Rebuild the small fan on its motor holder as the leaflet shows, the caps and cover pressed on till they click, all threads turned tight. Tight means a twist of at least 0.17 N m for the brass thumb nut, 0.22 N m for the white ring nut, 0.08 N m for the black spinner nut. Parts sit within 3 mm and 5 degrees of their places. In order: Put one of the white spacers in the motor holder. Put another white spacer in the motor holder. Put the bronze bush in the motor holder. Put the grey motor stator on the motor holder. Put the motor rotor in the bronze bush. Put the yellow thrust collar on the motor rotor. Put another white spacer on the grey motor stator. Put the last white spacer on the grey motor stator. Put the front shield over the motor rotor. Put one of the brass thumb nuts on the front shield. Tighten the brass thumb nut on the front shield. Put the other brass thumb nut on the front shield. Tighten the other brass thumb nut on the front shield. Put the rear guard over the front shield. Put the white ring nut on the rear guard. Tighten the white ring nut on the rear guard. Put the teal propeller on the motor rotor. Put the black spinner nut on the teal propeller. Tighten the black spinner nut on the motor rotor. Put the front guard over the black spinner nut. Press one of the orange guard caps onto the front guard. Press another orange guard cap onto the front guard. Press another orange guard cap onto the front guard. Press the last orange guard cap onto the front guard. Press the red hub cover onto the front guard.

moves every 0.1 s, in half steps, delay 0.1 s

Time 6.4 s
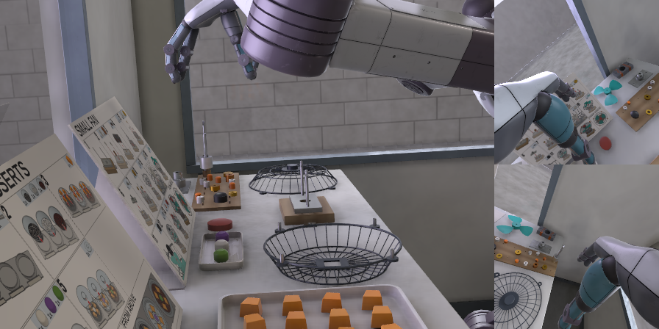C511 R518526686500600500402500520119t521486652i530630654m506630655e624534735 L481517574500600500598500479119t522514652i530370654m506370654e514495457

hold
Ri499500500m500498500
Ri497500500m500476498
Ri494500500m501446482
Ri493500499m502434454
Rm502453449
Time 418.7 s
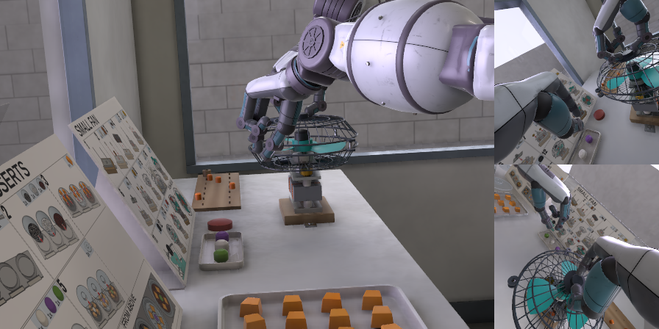C511 R524543583500600499411499454010t524535633i526576636m509556579e593497703 L503549536476594525564534431000t521456653i524428655m508446593e593512407

R500508500
R500506500
hold
Rt500511496i502487493
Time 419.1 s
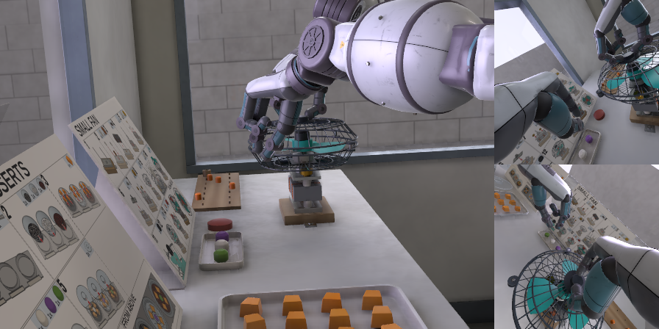C511 R524544583500600499411499454010t524535633i526576636m509556579e593498703 L503549536476594525564534431000t521456653i524428655m508446593e593512407

hold
hold
R500504500
R500508500
R500512500
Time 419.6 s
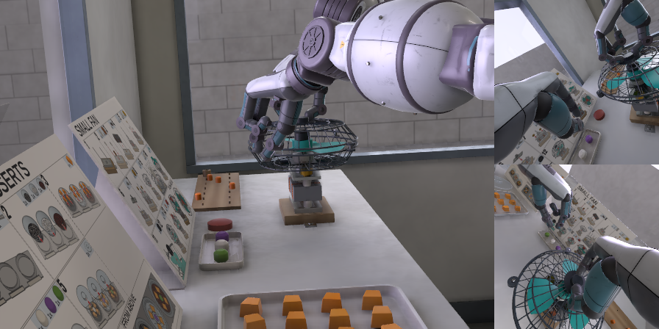C511 R524545583500600499411499454010t524535634i526576636m509556579e593498703 L503549536476594525564534431000t521456653i524428655m508446593e593512407

R500510502
R500506502
R500502500
hold
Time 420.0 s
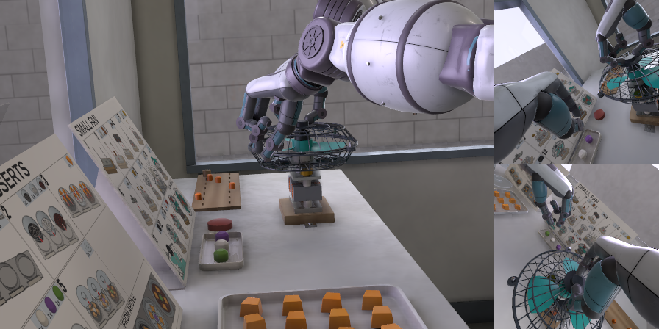C511 R524547584500600499411499454010t524535634i526576636m509556579e593499703 L503549536476594525564534431000t521456653i524428655m508446593e593512407

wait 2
Rt501508497i502490495
Rt500503499i501497498
Rt500499500i500501500
hold
Rt500499500i500501500
Rt500499500i500501500
Rt500496500i499503500
Rt500492500i498509499m500499504
Rt501491500i499510500m500500507
Rt500496500i499507500m500500507
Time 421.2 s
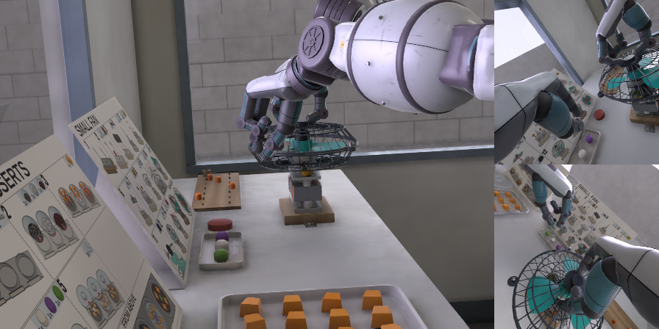C511 R524547583500600499411499454018t524530634i526582636m509555579e593499703 L503549536476594525564534431000t521456653i524428655m508446593e593512407

Rt500501500m500500508
Rm500500506
Rm500499506
hold
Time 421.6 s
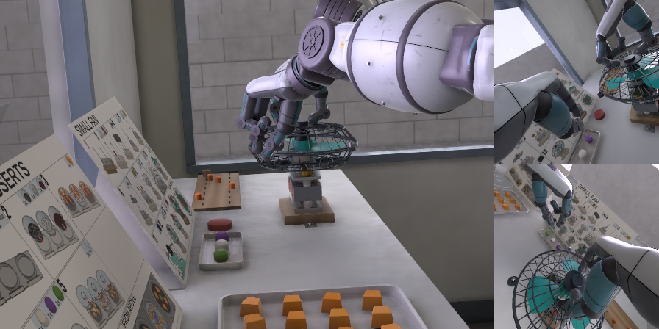C511 R524547583500600499411499454024t524527634i525589635m509555590e593499703 L503549536476594525564534431000t521456653i524428655m508446593e593512407

hold
R500484500e502486498
R500468500e501480496
R500460500e501480496
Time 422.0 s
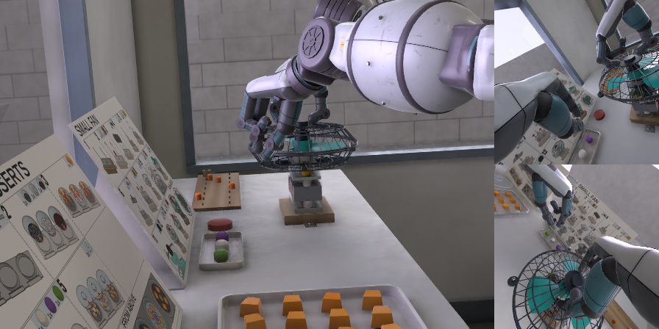C511 R523545583500600499411499454023t524527634i525589635m509554593e593497703 L503550536476594525564534431000t521456653i524428655m508446593e593512407

R500466500e499486494
R498480500e499490496
hold
hold
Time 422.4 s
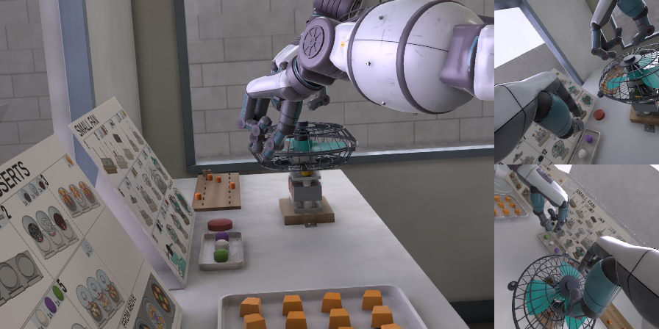C511 R523539583500600499411499454023t524527634i525589635m509554593e593495702 L503549536476594525564534431000t521456653i524428655m508446593e593512407

hold
hold
Rt501500501i500502502
Rt501494509i498510511
Rt501479518i497525518
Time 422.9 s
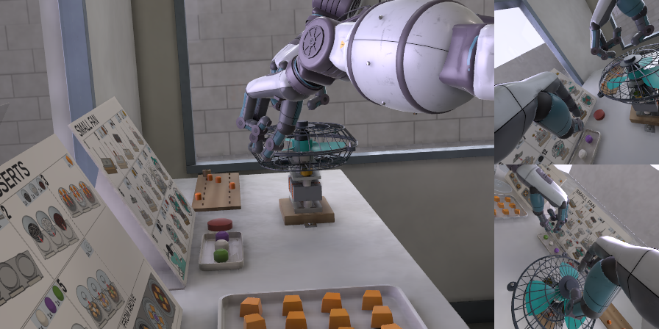C511 R523539583500600499411499454027t525526636i524592640m509554593e593495702 L503549536476594525564534431000t521456653i524428655m508446593e593512407

Rt498467517i497532514
Rt499467508i499525505
Rt497480500
Ri500506499
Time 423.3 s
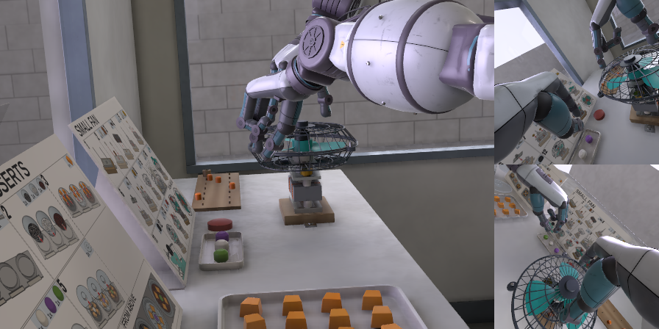C511 R523539583500600499411499454081t523489653i521626653m509554593e593495702 L503549536476594525564534431000t521456653i524428655m508446593e593512407

Rt498497499
hold
Rt500499500
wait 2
R498470502t500507502i500498501 L498484488500504500500
R493446509t500511502i500495502 L496470474500506500500
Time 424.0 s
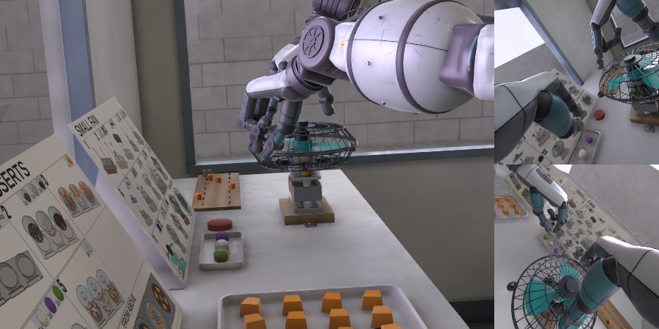C511 R523539583500600499411499454085t521486652i521630653m509554593e593494702 L503549536476594525564534431000t521456653i524428655m508446593e594512407

R477452532t500513501i500492502 L496464462500508500500
R462486559t500511500i500490501e523502516 L497474460500510500500
R447522580t500509499i500490500 L496488474e516494489
R444544585t500509500i500490500
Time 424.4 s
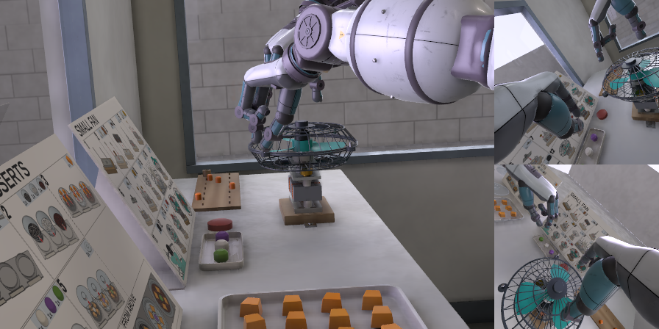C511 R519532589499600499411499454067t522500654i521620655m509554593e596493704 L503544530477594526560535428000t521456653i524428655m508446593e597511405

R446556584502500500500t500510500i500490500
R447556582502500500500t500511500i500490500
R447554580t500511500i500490500
R447554582t500510500i500490500e519528517
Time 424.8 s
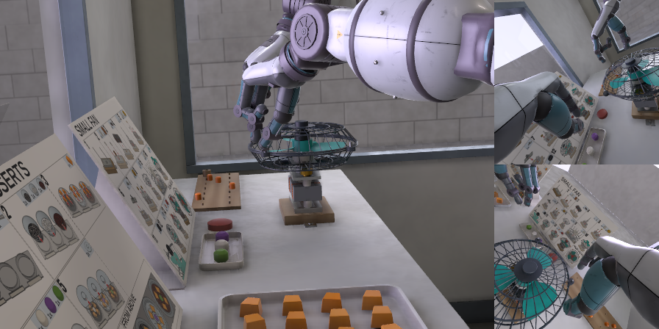C511 R507543608500600500411500454045t522514653i521605655m509554593e602502710 L502543529478594526559534427000t521456653i524428655m508446593e598510404

R445554583t500509500i500489500e517524513
R445554583t500508500i501489500e514524512
R447556582t500509500i501489500e510524508
R449556580t500509500i501489500
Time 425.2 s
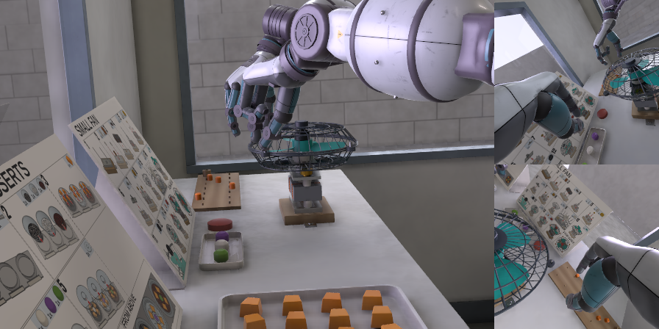C511 R496553624500600500411500454028t522525653i522592655m509554593e605507713 L502543529478594526559534427000t521456653i524428655m508446593e598510404

R454560573t500509500i501489500
R460568562t500503500i501495500
R469574546t500504500i501496500
R479578532t500501499
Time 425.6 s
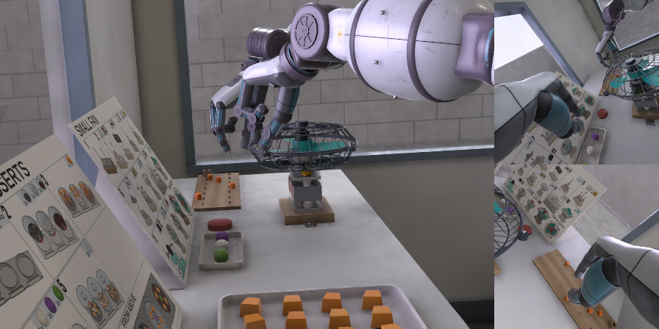C511 R487566638500600499411500454014t522533653i523581655m509554593e605513713 L502543529478594526559534427000t521456653i524428655m508446593e598510404

R489572518t501508498i501491498m500500498e500518500
R495558509t500502500i500499500m499500500
R498532502t500504499i500496499m500500499
R502516500502500500500t499497501i499504501m500500501
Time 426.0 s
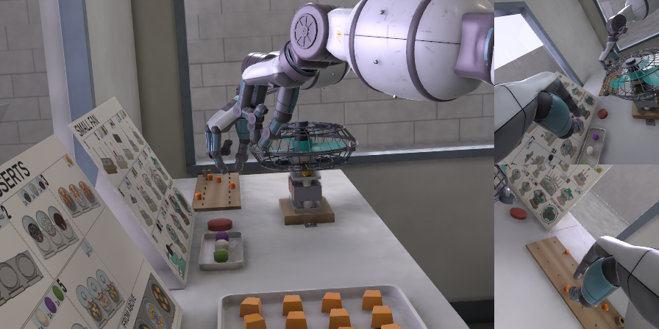C511 R484578641500600500411500454006t522539652i524575654m509554592e604516713 L502543529478594526559534427000t521456653i524428655m508446593e598510404

Rt499499501
hold
hold
R500512500
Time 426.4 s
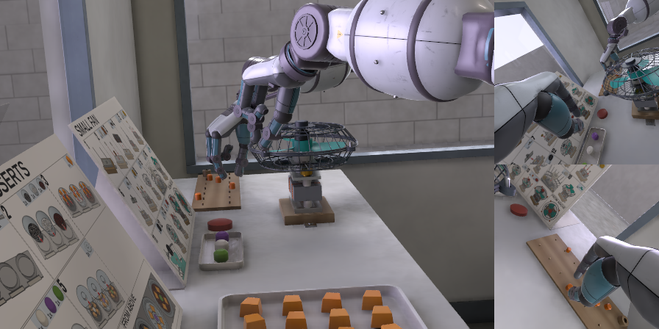C511 R484580641500600500411500454009t521537654i523579655m509554593e604516713 L502543529478594526559534427000t521456653i524428655m508446593e598510404

R500526500
R500532500
R500526498
R502516500
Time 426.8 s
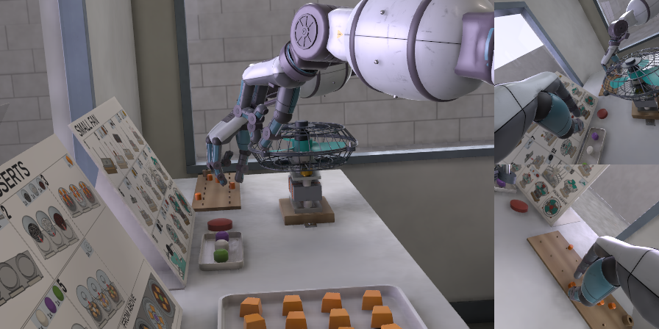C511 R484585641500600500411500454009t521537654i523579655m509554593e604518713 L502543529478594526559534427000t521456653i524428655m508446593e598510404

hold
R500500500
hold
hold
Rt500505500i500497500
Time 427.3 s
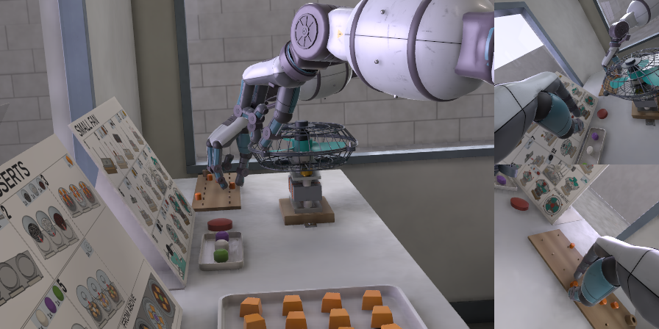C511 R484586641500600500411500454009t521537654i523579655m509554593e604519713 L502543529478594526559534427000t521456653i524428655m508446593e598510404

Rt500507500i500495500
Ri501495500
Rt500506500i501495500
Rt500502499i500498499
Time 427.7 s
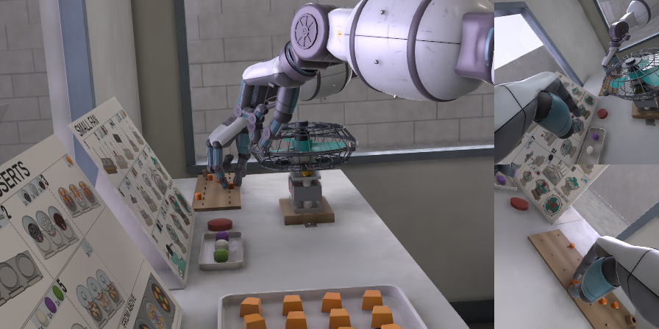C511 R484586641500600500411500454001t521543654i524575655m509554593e604519713 L502543529478594526559534427000t521456653i524428655m508446593e598510404

Rt500504499i500496499m500500498
R500494500m500500496
R500480500t501505499i501495499
R500464500m500500496
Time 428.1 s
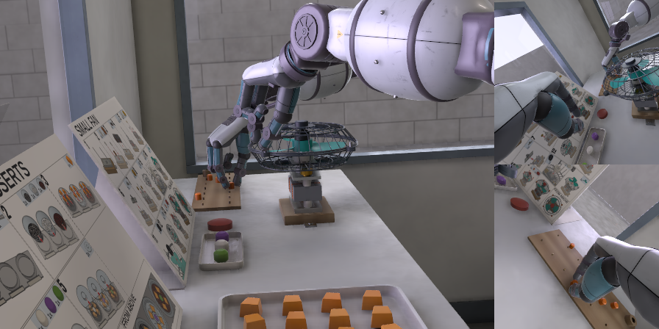C511 R484584641500600500411500454000t521544654i524574655m509554589e604518713 L502543529478594526559534427000t521456653i524428655m508446593e598510404

R500454500
R500460500e502482502
R500478500
Rm500500498
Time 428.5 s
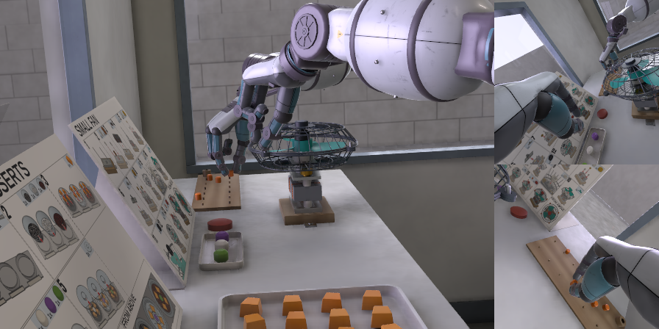C511 R484577641500600500411500454000t521544654i524574655m509554587e604516713 L502543529478594526559534427000t521456653i524428655m508446593e598510404

hold
hold
R500470500
R500440500
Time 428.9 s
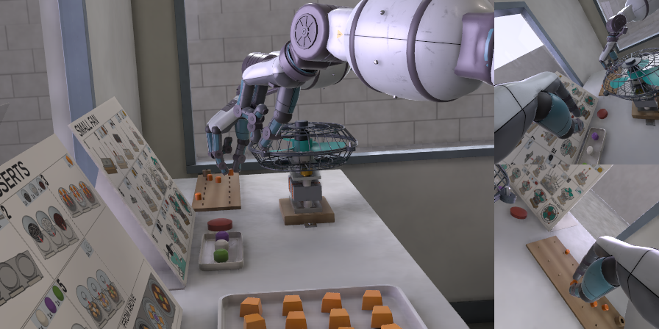C511 R484577641500600500411500454000t521544654i524574655m509554585e604515713 L502543529478594526559534427000t521456653i524428655m508446593e598510404

R498414498
R501412496e500468498
R502410487500504500500e495464495
R505410473500510500500e490462492
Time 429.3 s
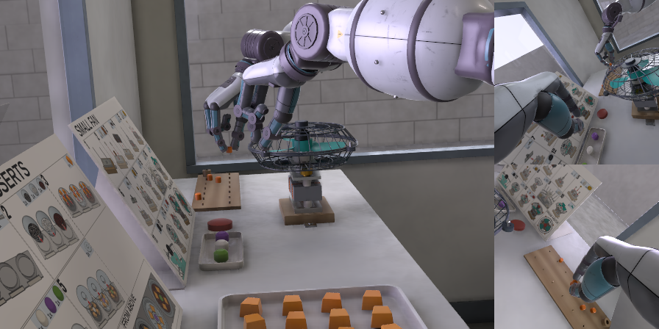C511 R485559640500600500411500454000t521544654i524574655m509554585e604509713 L502543529478594526559534427000t521456653i524428655m508446593e598510404

R513426447500518500500e481464485
R519440424502526500500e475462482
R524458405502534500500e469462475
R525468396500536500500e460462466
